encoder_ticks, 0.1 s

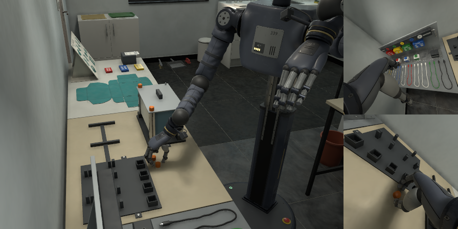R joints 18 13 -31 79 -12 -69 62, 564 -191 827, 0 0 -100, 88 -48 0, 33, tips 15 23 124, 24 71 125, 6 71 125, -10 41 66, -22 39 60. L joints 99 58 -72 92 75 -84 33, 599 330 1325, 0 0 -100, -100 0 0, 96, tips 15 12 123, 21 -106 124, 4 -106 125, -13 -107 122, -28 -104 102. Torso joints 849. Base. Camera 1279 595 1638, -63 -62 -48, -70 71 1
2251,2191,1700,2950,1909,1261,2751,33,15,23,124,24,71,125,6,71,125,-10,41,66,-22,39,60,3176,2708,1225,3097,2905,1088,2420,96,15,12,123,21,-106,124,4,-106,125,-13,-107,122,-28,-104,102,849,0,0,2048

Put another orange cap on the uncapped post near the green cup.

2250,2187,1700,2933,1903,1278,2757,33,15,23,124,24,71,125,6,71,125,-10,41,66,-22,39,60,3176,2708,1225,3098,2905,1088,2421,96,15,12,123,21,-106,124,4,-106,125,-13,-107,122,-28,-104,102,849,0,0,2048
